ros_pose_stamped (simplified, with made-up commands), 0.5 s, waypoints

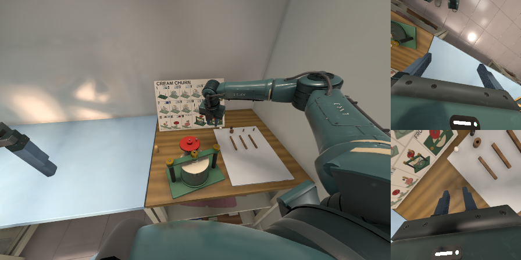R 552 -334 997, 18 -21 -96, -76 -65 0, 31. L 338 214 1201, 0 0 -100, 0 100 0, 110. Base. Camera 106 -35 1410, 69 -31 -66, -42 -91 0
right_pose: {position: {x: 0.5520, y: -0.3341, z: 0.9965}, orientation: {x: 0.900, y: -0.412, z: 0.127, w: 0.060}}
right_gripper: {position: 0.0310}
left_pose: {position: {x: 0.3381, y: 0.2140, z: 1.2009}, orientation: {x: -0.001, y: 1.000, z: 0.000, w: 0.000}}
left_gripper: {position: 0.1100}
base: {forward: 0.0000, left: 0.0000, turn_left: 0.000}

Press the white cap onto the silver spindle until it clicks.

right_pose: {position: {x: 0.6141, y: -0.4389, z: 0.9331}, orientation: {x: 0.902, y: -0.417, z: 0.098, w: 0.047}}
left_pose: {position: {x: 0.3380, y: 0.2140, z: 1.2008}, orientation: {x: -0.001, y: 1.000, z: 0.000, w: 0.000}}
base: {forward: -0.0001, left: -0.0001, turn_left: 0.000}
